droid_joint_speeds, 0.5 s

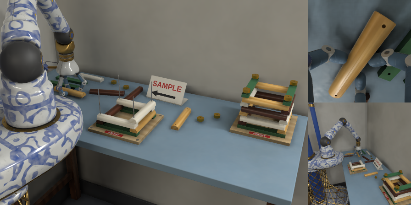R joints -51 50 -16 101 24 33 9, 431 293 807, -1 0 -100, 99 17 -1, 33, tips 0 -27 133, 18 13 132, -20 13 131. Torso joints 562. Base. Camera -430 -826 1463, 70 55 -46, 61 -79 0

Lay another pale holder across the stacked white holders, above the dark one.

[0.13, -0.51, 0.04, 0.38, -0.30, 0.08, -0.54, 0.88, 0.000, 0.000, 0.000, 0.002, -0.002, 0.000, 0.000, 0.000, 0.000, 0.000, 0.000, 0.000, 0.000]
